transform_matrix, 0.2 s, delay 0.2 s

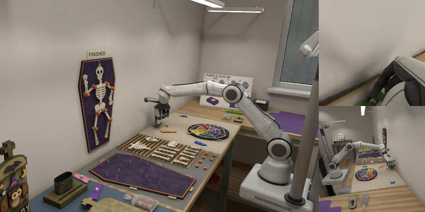R 834 -30 9, 1 0 -100, 62 -79 0, 0, tips 25 51 154, 26 82 156, 9 63 96, -14 59 85, -30 58 77. Base. Camera -105 1407 641, 52 -81 -28, -83 -56 5
matrix: 0.786 0.618 0.012 0.834 0.618 -0.786 0.005 -0.030 0.012 0.003 -1.000 0.009; gripper: 0.000; thumb: 0.025 0.051 0.154; index: 0.026 0.082 0.156; middle: 0.009 0.063 0.096; ring: -0.014 0.059 0.085; little: -0.030 0.058 0.077
base: 0.000 0.000 0.000

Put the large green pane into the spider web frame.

matrix: 0.850 0.527 0.012 0.807 0.527 -0.850 0.003 -0.031 0.011 0.004 -1.000 0.050; thumb: 0.025 0.053 0.154; index: 0.026 0.080 0.155; middle: 0.009 0.063 0.095; ring: -0.014 0.059 0.084; little: -0.030 0.058 0.076
